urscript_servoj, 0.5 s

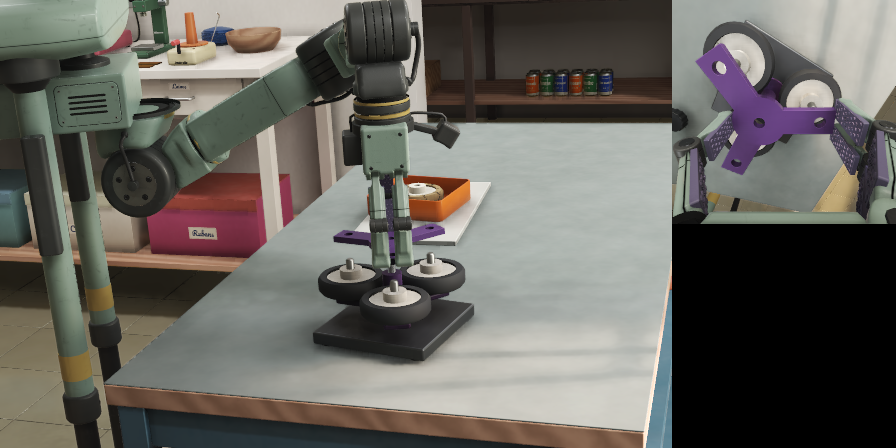R joints 13 118 85 75 64 101 -87, 551 -454 121, 0 0 -100, -8 -100 0, 94. Torso joints 556. Base. Camera 426 -1685 543, 5 95 -30, 99 -7 -7
servoj([0.2190, 2.0519, 1.4866, 1.3133, 1.1197, 1.7641, -1.5170])
rq_move(54)
set_torso([0.556])
set_base([0.000, 0.000, 0.0000])

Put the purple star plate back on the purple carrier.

servoj([0.2116, 2.0399, 1.4939, 1.3378, 1.1264, 1.7458, -1.5264])
rq_move(79)
